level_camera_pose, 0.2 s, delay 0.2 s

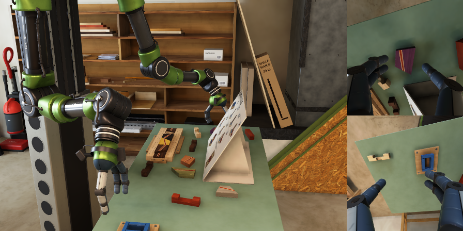R -158 467 775, 8 100 -6, 23 4 97, 83, tips 0 -50 145, 12 49 146, -12 49 147. L 219 587 1709, 0 100 -1, 88 0 -47, 72, tips 0 45 146, 12 -43 146, -12 -44 146. Base. Camera 650, 0 31 95, 100 1 0
R460617444508600494523504597083t500500500i500500500m500500500 L555647677500600499588500453072t500500500i500500500m500500500 B500500500

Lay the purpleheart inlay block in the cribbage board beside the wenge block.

Rm500501500 L553656675500600500588500453057t500492500i500508500m500508500
